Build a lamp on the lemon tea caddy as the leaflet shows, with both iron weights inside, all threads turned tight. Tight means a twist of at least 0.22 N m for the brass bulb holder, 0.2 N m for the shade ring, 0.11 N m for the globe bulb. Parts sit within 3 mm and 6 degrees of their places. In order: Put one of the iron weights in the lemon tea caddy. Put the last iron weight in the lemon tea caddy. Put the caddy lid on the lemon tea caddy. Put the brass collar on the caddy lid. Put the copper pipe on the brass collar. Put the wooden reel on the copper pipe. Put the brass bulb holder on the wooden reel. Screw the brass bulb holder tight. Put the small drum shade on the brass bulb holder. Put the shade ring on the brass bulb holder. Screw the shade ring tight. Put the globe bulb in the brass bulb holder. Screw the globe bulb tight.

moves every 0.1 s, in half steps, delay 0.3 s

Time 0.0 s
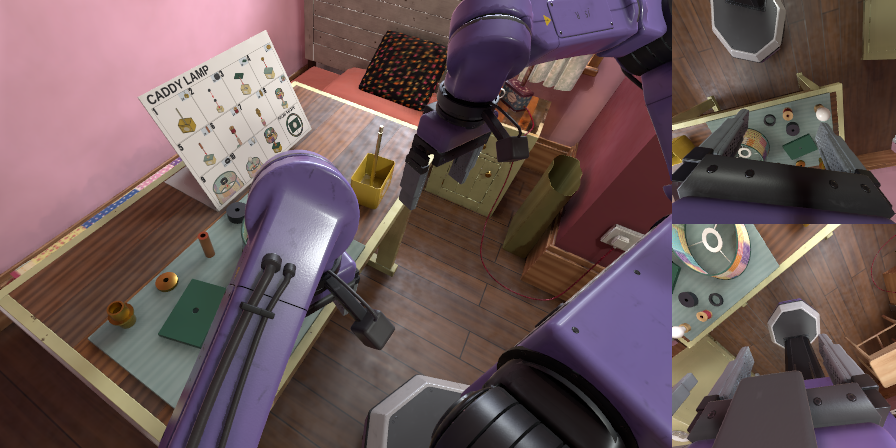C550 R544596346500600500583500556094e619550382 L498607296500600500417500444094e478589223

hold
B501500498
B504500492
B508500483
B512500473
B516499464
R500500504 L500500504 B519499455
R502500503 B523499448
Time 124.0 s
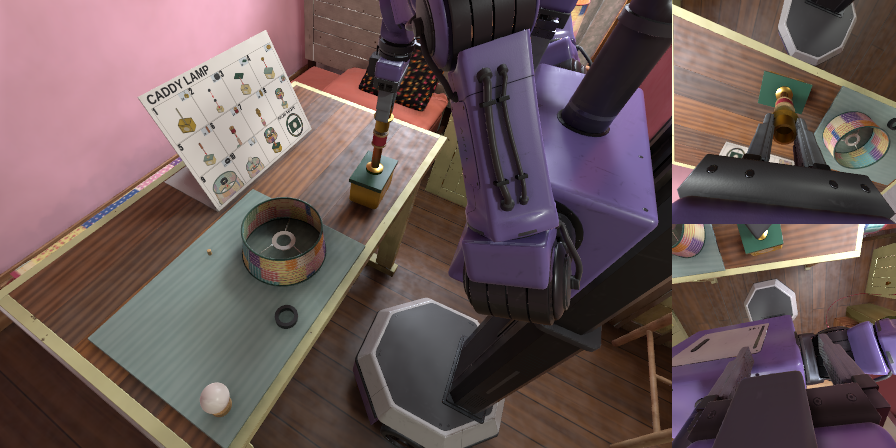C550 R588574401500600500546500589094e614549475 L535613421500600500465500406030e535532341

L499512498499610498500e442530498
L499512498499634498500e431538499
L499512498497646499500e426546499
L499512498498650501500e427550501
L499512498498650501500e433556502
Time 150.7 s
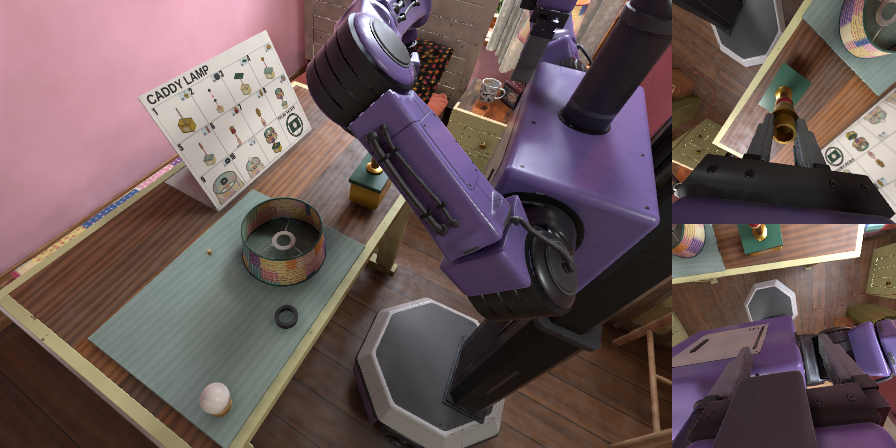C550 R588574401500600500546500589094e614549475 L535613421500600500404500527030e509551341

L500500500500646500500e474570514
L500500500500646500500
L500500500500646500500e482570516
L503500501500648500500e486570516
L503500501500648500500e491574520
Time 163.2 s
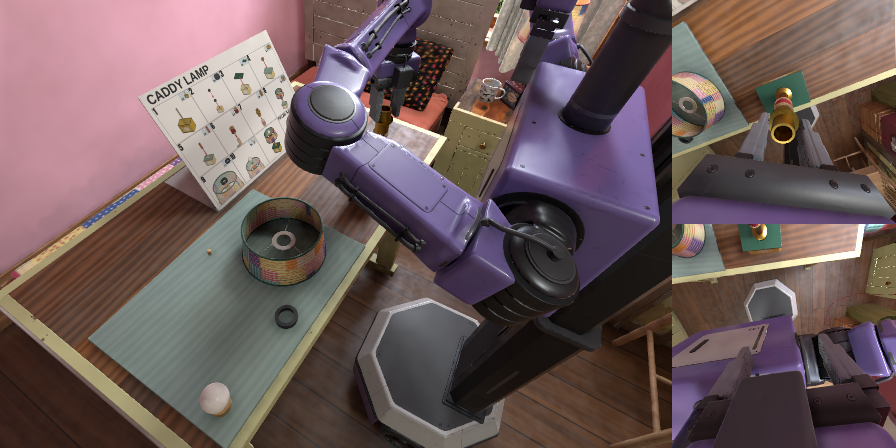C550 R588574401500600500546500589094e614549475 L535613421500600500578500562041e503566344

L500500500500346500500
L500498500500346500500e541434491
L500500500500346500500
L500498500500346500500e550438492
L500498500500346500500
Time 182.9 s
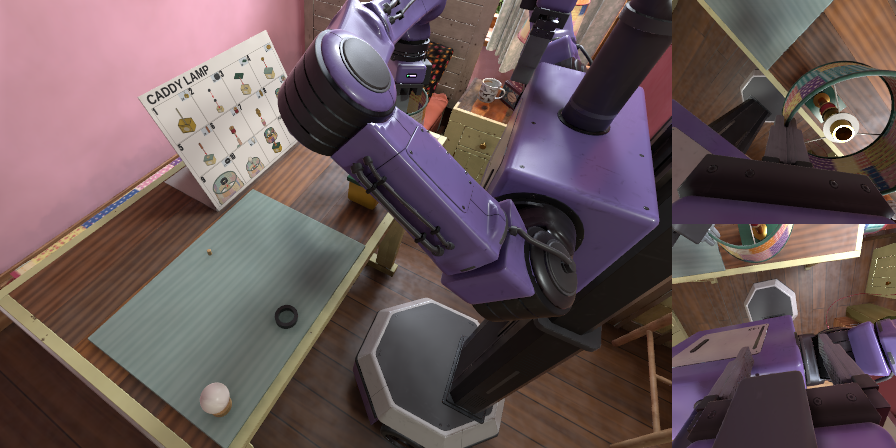C550 R588574401500600500546500589094e614549475 L537606400501599488490512599004e505549329

hold
hold
L500500500500500500524
hold
hold
hold
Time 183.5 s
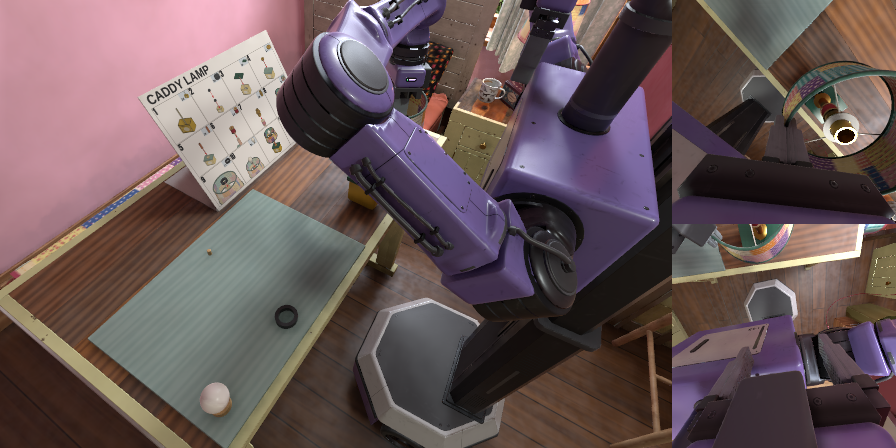C550 R588574401500600500546500589094e614549475 L537607400501599488490512599010e504549329

L500486500
L500460500e508488495
L494440490e507480481
L482436471502500499503
L460456445503500501508
L440488415504500500500
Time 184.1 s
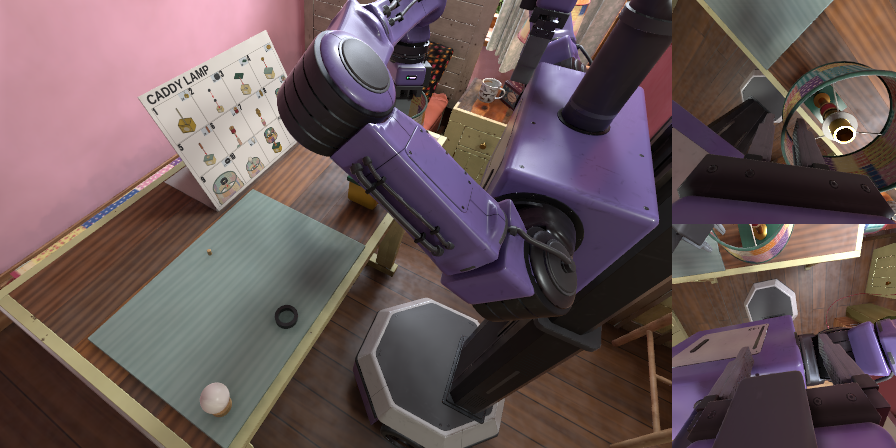C550 R588574401500600500546500589094e614549475 L537604400501599488490512599028e505548328

L423520393506500501505e456532377
L417544382504500500500e453552364
L417558380504502500505e460566362
L419566383503502501500e472572362
L420574385503502501504e484580361
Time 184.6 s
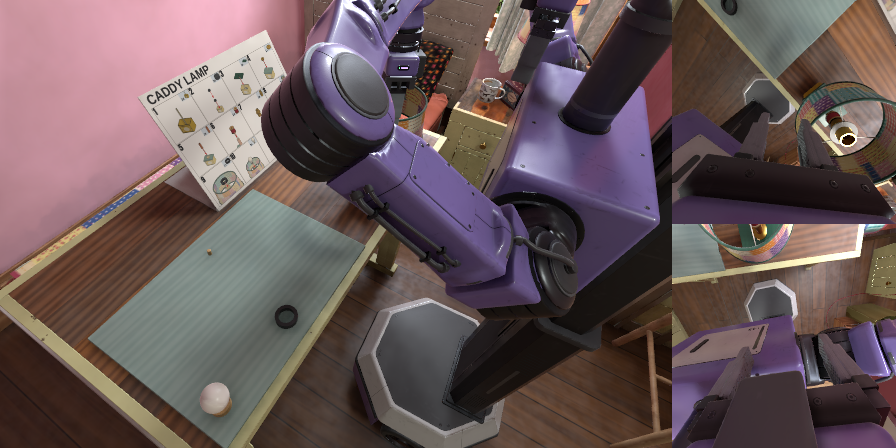C550 R588574401500600500546500589094e614549475 L527599386501600491490509599041e499550308

L421578386503500501500e498584365
L424584387503500501505e510590366
L425588389504500502500
L427592392504502502504
L428596397
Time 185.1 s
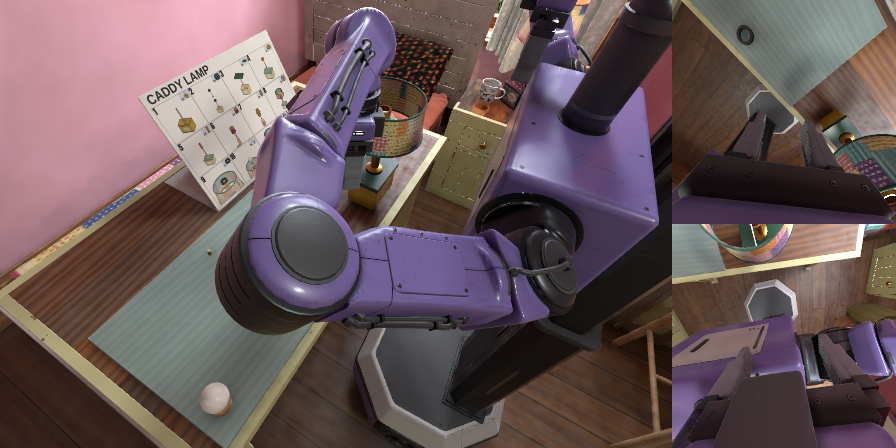C550 R588574401500600500546500589094e614549475 L510613362501600495491505599055e496566280

L432600399503502501504
L435608404503500501500
L440614412503500501500
L447622423
L459618438501502502503
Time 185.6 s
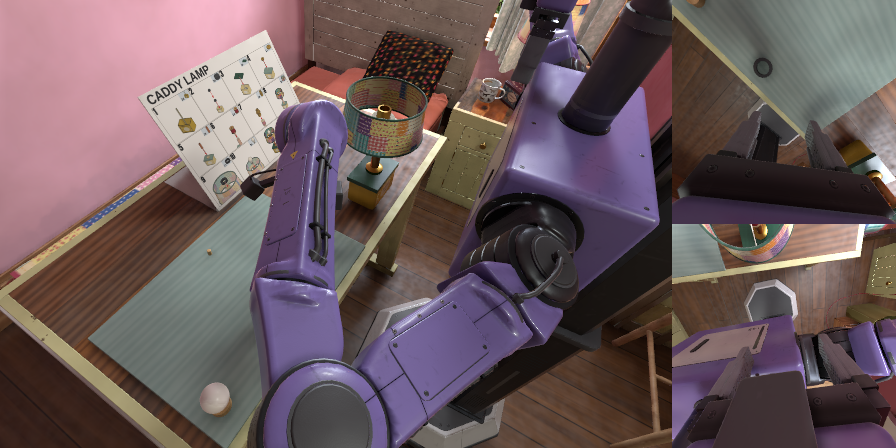C550 R588574401500600500546500589094e614549475 L495632341501600498492502600063e506583257

L474602459
L486574478
L495542492501500502500
hold
hold
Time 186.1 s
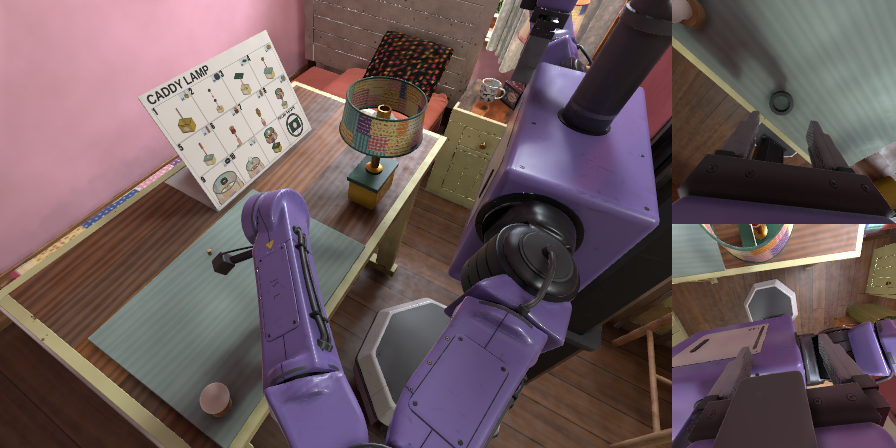C550 R588574401500600500546500589094e614549475 L486654328501600500492500600066e513590249

hold
hold
L500514500
L500530500
L500546500
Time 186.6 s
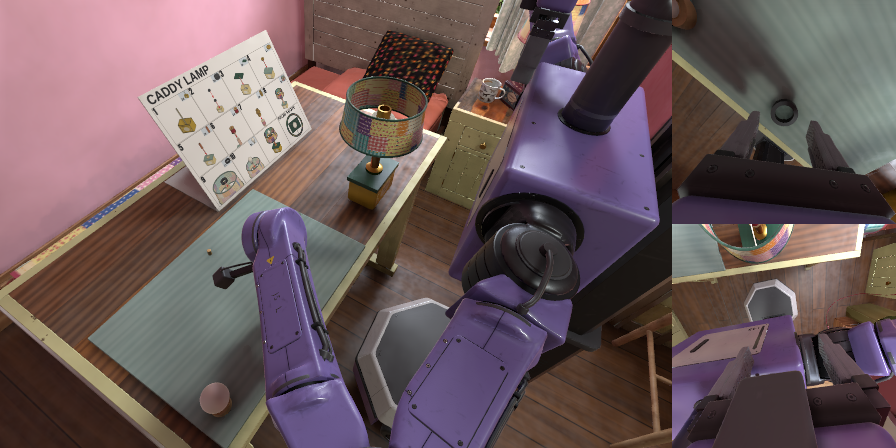C550 R588574401500600500546500589094e614549475 L486658327500600500492500600066e514590249

L500552500
L500548500
L501540502
L501524502
hold
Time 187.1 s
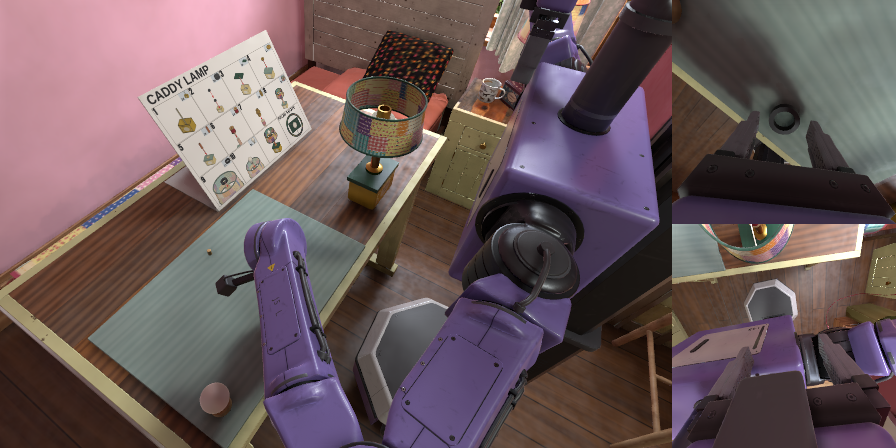C550 R588574401500600500546500589094e614549475 L486666327501600500492500600066e512591250

hold
hold
L500498500500500500467
hold
hold
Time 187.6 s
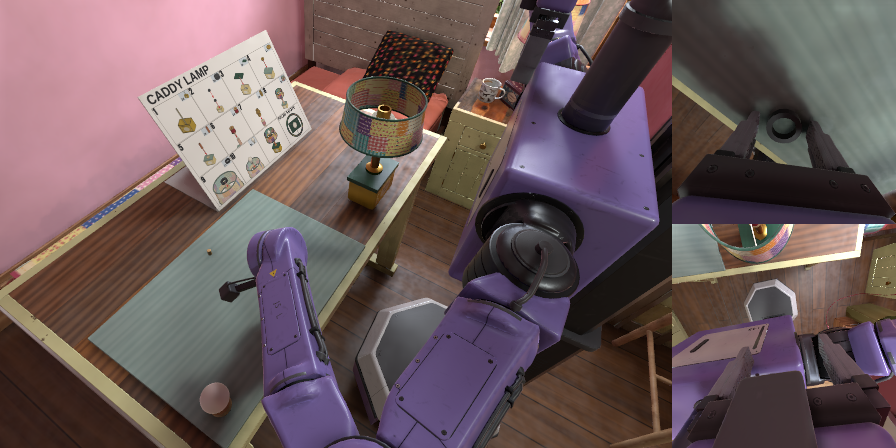C550 R588574401500600500546500589094e614549475 L486669327500600500492500600066e512592251

hold
L500496500
L500476500
L501450502
L504410510
L511378521
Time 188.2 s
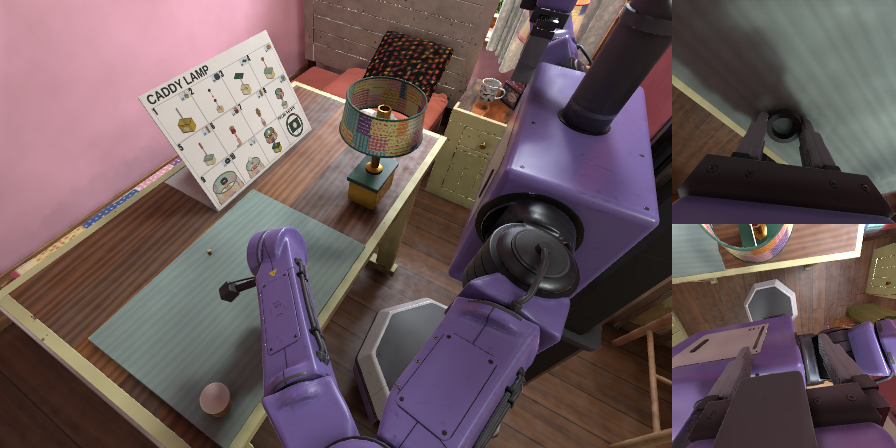C550 R588574401500600500546500589094e614549475 L486668327500600500492500600045e512591251

L518358536
L527352551e469470526
L534356566
L539360577
L545368587
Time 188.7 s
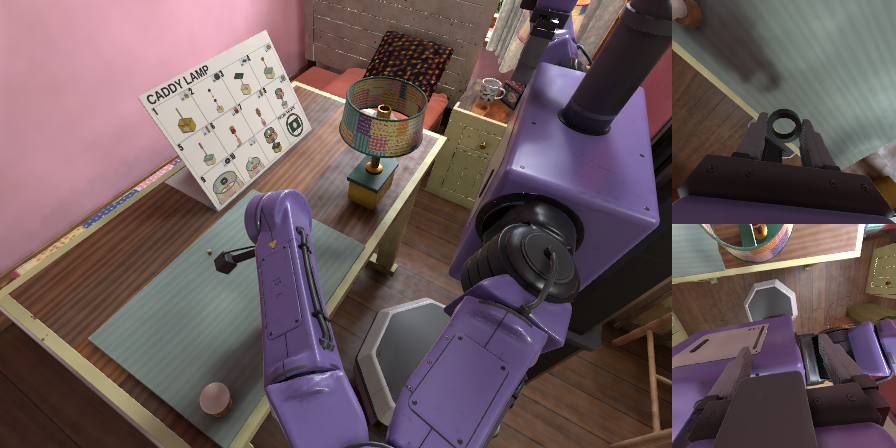C550 R588574401500600500546500589094e614549475 L488645332500600500492500600045e511587251

L549374597
L554384605500500500500
L559390612e457414612
L562398617e468414622
L565406622e479416629
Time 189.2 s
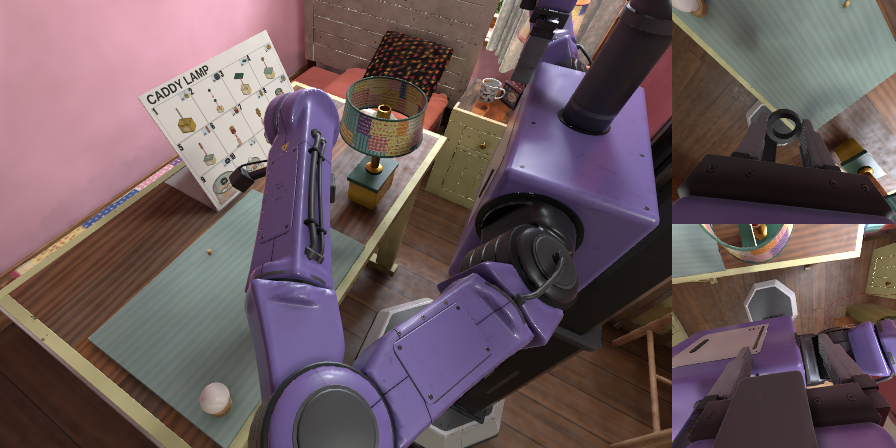C550 R588574401500600500546500589094e614549475 L497618349500600500492500600045e500574266

L567414626e491420633
L570422631
L571430635
L573438638
L572450641e537452645
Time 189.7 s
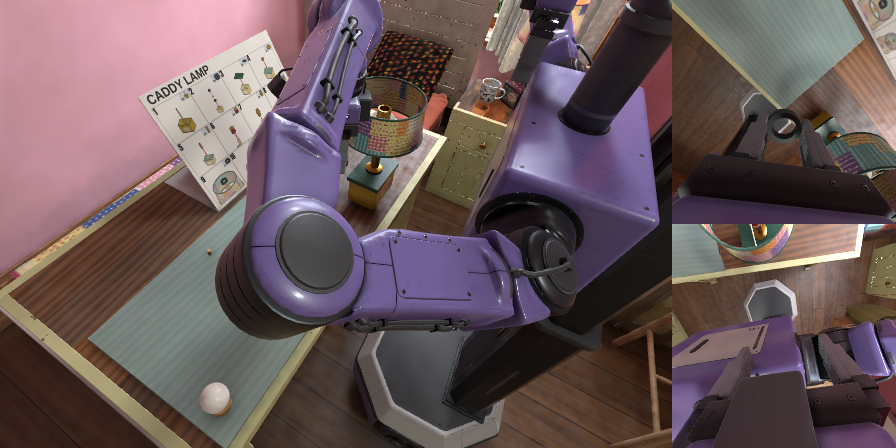C550 R588574401500600500546500589094e614549475 L510599374500600499492501600045e496557293

L576462644e545466647
L577480645e550482648
L575500642e556494642
L564532625e545514621
L550562598
